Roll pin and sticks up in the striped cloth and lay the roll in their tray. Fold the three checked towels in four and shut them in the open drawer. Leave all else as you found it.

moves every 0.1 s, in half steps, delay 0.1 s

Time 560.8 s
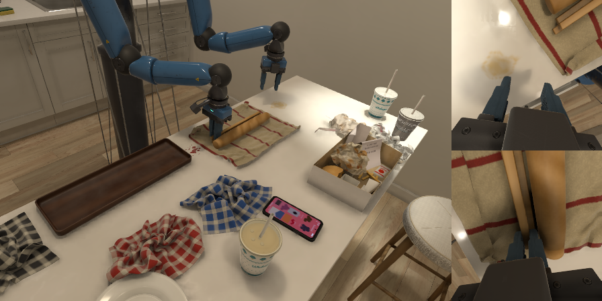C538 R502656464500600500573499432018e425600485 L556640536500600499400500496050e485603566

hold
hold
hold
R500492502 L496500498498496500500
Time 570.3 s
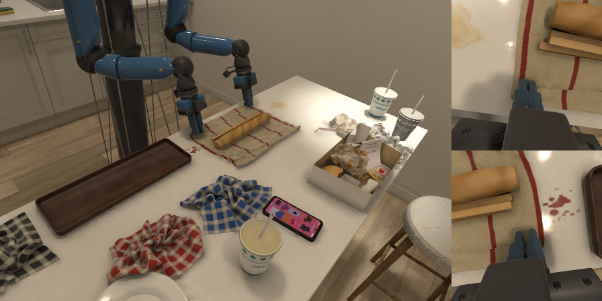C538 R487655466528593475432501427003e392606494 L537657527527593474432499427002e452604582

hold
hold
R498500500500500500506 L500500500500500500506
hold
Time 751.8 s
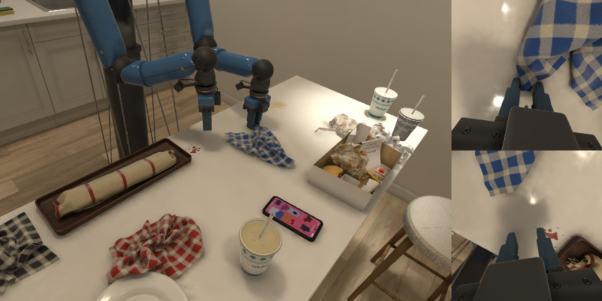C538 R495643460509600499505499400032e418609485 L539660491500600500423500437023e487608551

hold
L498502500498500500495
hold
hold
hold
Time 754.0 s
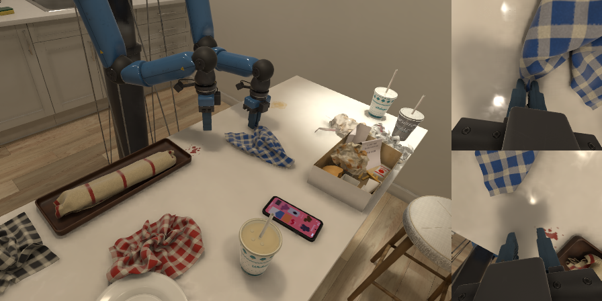C538 R495643460509600499505499400032e418609485 L539660491500600500422500437009e487608551

hold
L500492500
L502484502498500498500
L504474504496500496500
L506470508496498496500
L509472512494496498500
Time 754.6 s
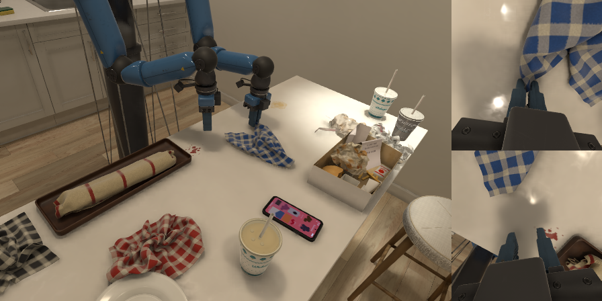C538 R495643460509600500505499400032e418609485 L540656491501600498422500437009e486608552

L509478516492492500500
L513480519490490503500
L517482523490490503500
L518488527492490502500
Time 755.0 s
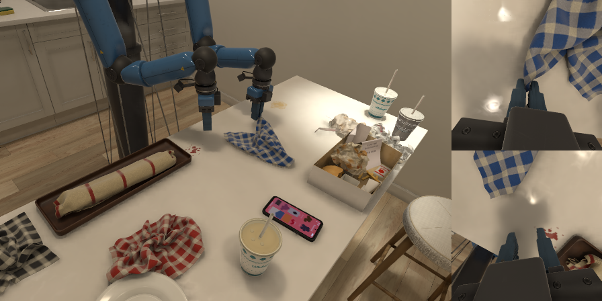C538 R495643460509600500505499400032e418609485 L542651495501600491427495432009e486609555

L518490531492490502500
L518494529492492500500
L513496521494494500500
L507498512
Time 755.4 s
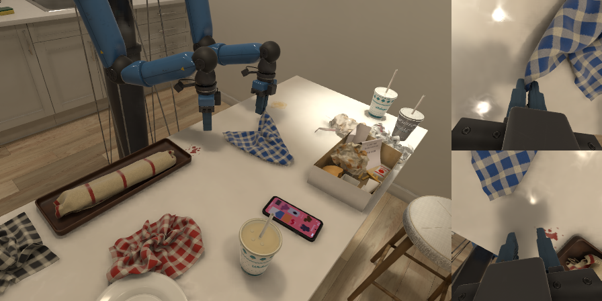C538 R495643460509600500505499400032e418609485 L546649501500599485431490428009e485610559

hold
hold
hold
hold
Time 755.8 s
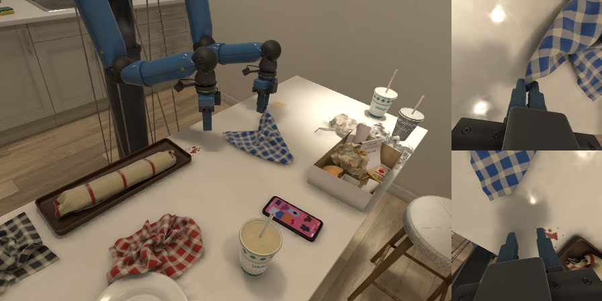C538 R495643460509600500505499400032e418609485 L547649502500599485432489428009e485610559

L500500500
R504500506500498500500
R515502513
R527506523500496502500
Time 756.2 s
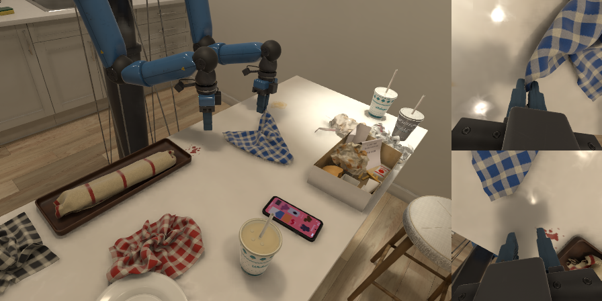C538 R496643461509600500506499400032e419609485 L547649502501599485432489428009e485610559

R538512530498492504500
R544514534498492504500
R542514532500492504500
R536514528502492504500
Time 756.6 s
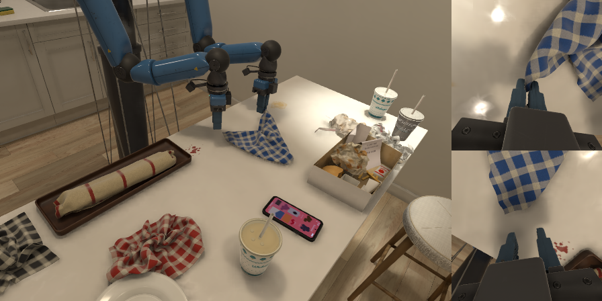C538 R504645467506600499511499401032e425607486 L547649502501599485432489428009e485610559

R529514524500492504500
R525516521500492504500
R519516517500492504500
R513516513500494504500
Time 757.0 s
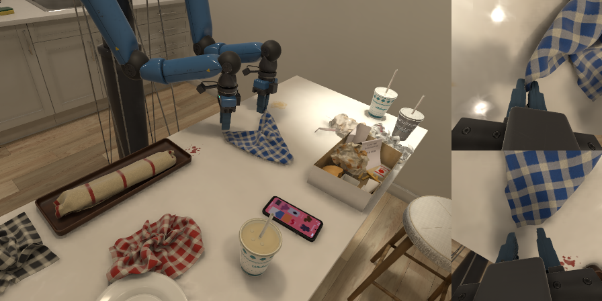C538 R511650473501600500518500402032e432604487 L547649502501599485432489428009e485610559

R506516508500496502500
R504518504
R502520504
R502520504
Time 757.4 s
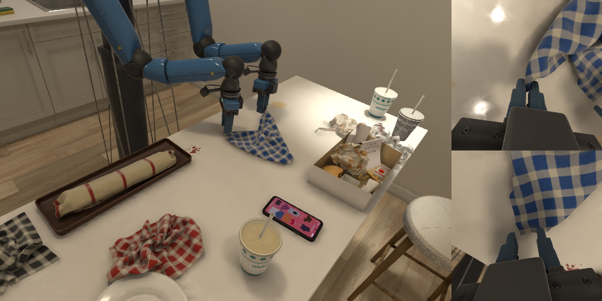C538 R512654474500600500520500402032e434603487 L547649502500599485432489428009e485610559

R500522502
R500520502
R500516502
R500508500
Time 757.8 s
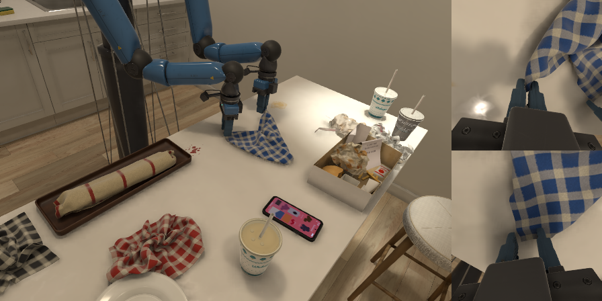C538 R512658474500600500520500402032e433604487 L547649502500599485432489428009e485610559

R500502500
R500500500
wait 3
R500504500
R500506500
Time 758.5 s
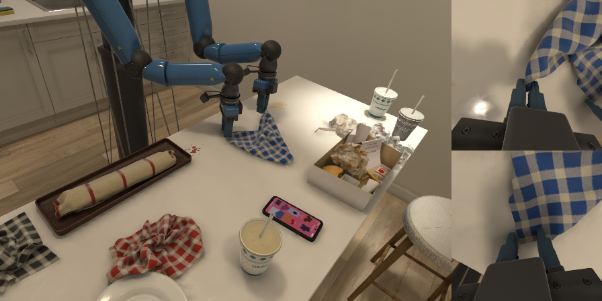C538 R513659474501600500520500402032e433604487 L547649502500599485432489428009e485610559

R498506500
R498504500
R498506500
R498506500500500502495
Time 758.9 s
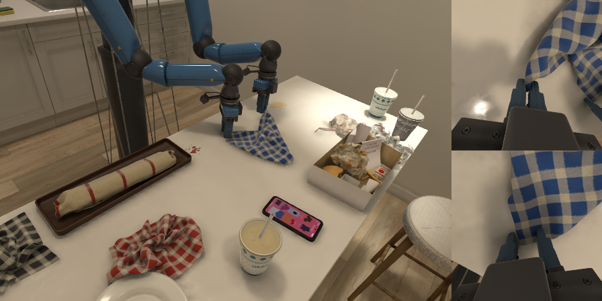C538 R513660474501600500520500402032e433604487 L547649502501599485432489428009e485610559

hold
hold
R498506500502500500497
R498506502502500500490
